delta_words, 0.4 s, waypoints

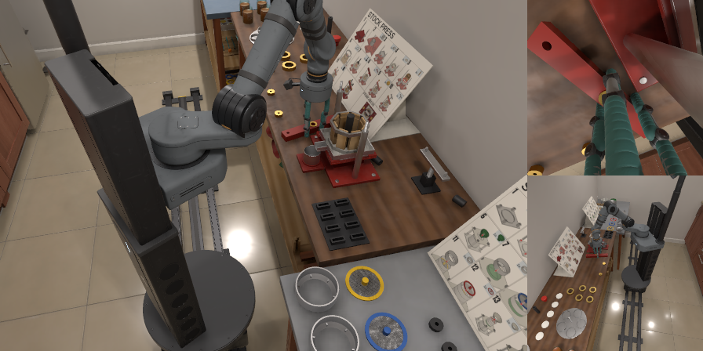R 156 832 1027, 0 100 0, 44 0 -90, 50. Base. Camera 1648, -1 72 69, 100 1 0

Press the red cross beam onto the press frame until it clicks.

R up 4 tipaway 0 close 9 B500500500
